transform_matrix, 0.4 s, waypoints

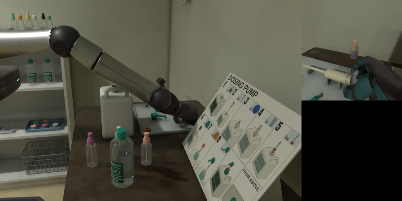R 815 23 33, 5 58 -81, 99 10 14, 30, tips 15 16 124, 15 78 125, 6 44 74, -10 40 66, -22 39 59. Base. Camera 597 -959 475, 7 94 -34, 100 -8 1
matrix: -0.159 0.986 0.054 0.815 0.806 0.098 0.584 0.023 0.571 0.137 -0.810 0.033; gripper: 0.030; thumb: 0.015 0.016 0.124; index: 0.015 0.078 0.125; middle: 0.006 0.044 0.074; ring: -0.010 0.040 0.066; little: -0.022 0.039 0.059
base: 0.000 0.000 0.000

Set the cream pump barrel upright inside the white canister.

matrix: -0.159 0.986 0.055 0.815 0.806 0.097 0.584 0.023 0.571 0.137 -0.810 0.032; gripper: 0.023; thumb: 0.015 0.021 0.124; index: 0.015 0.073 0.125; ring: -0.010 0.041 0.066; little: -0.021 0.040 0.059
